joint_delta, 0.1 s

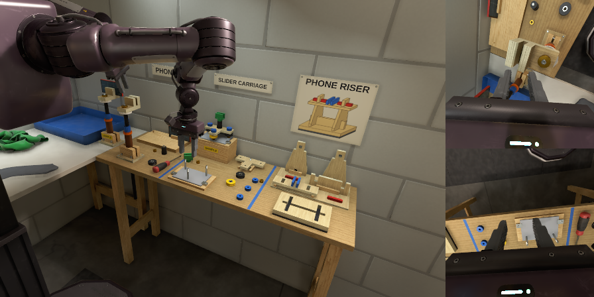R joints 104 65 -124 115 -68 -4 -41, 401 -302 213, 0 0 -100, 3 100 0, 43. L joints 123 28 -128 101 -60 5 81, 568 156 346, 33 6 -94, -92 -18 -34, 28. Torso joints 875. Base. Camera -313 -772 649, 81 38 -44, 44 -90 5

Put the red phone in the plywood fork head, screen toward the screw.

R499499500498501501499500 L499498500497500501499500 B503500499
